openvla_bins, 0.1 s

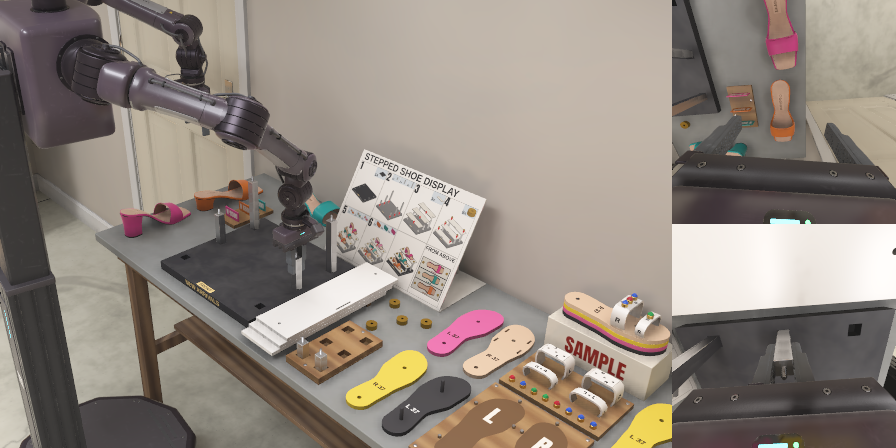R -99 108 1943, -1 88 48, -72 33 -61, 19. L -411 -292 2294, 0 88 48, -56 -39 73, 110. Base. Camera 1106, 1 -88 -48

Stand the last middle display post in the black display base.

128 128 128 128 128 128 93 128 128 128 128 128 128 255 128 128 128
